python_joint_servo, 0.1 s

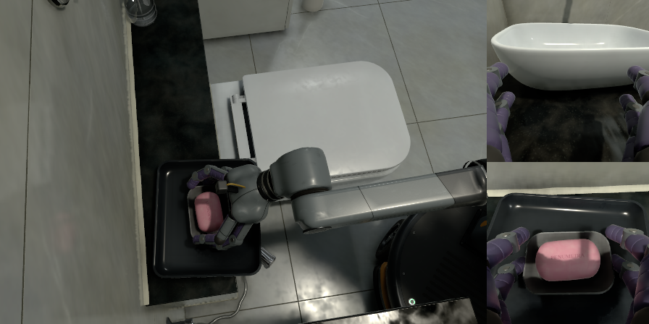R joints -13 0 45 96 8 -41 92, 397 -741 42, 50 -51 -70, -71 -70 0, 99, tips 22 -59 176, 22 59 176, -22 67 175, -22 -67 175. L joints 14 46 -56 110 -7 3 134, 602 -46 275, 56 -82 -15, -83 -56 2, 151, tips 22 88 176, 22 -88 176, -22 -88 176, -22 88 176. Torso joints 662. Camera 511 -561 899, -28 -20 -94, -60 80 1
right.servo_j([-0.226, 0.008, 0.778, 1.670, 0.143, -0.714, 1.601])
right.gripper.move(0.099)
right.move_thumb(0.022, -0.059, 0.176)
right.move_index(0.022, 0.059, 0.176)
right.move_middle(-0.022, 0.067, 0.175)
right.move_ring(-0.022, -0.067, 0.175)
left.servo_j([0.238, 0.797, -0.980, 1.916, -0.128, 0.059, 2.345])
left.gripper.move(0.151)
left.move_thumb(0.022, 0.088, 0.176)
left.move_index(0.022, -0.088, 0.176)
left.move_middle(-0.022, -0.088, 0.176)
left.move_ring(-0.022, 0.088, 0.176)
torso.move(0.662)

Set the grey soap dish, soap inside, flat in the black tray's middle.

right.servo_j([-0.226, 0.006, 0.778, 1.667, 0.142, -0.709, 1.600])
right.gripper.move(0.100)
right.move_thumb(0.022, -0.060, 0.176)
right.move_middle(-0.022, 0.039, 0.175)
right.move_ring(-0.022, -0.039, 0.175)
left.servo_j([0.237, 0.797, -0.979, 1.916, -0.128, 0.060, 2.345])
